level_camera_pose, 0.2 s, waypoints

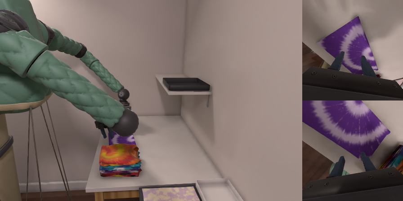R -267 615 1286, 25 97 5, 85 -20 -48, 50. L -195 600 1499, 1 96 -28, 86 -15 -48, 50. Base. Camera 1472, 1 27 96, 100 -2 0
R433654571525597505585480452050 L451650625501596472586485452050 B500500500

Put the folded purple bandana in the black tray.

R434654574525597504579482442050 L455650623499597477581487443050
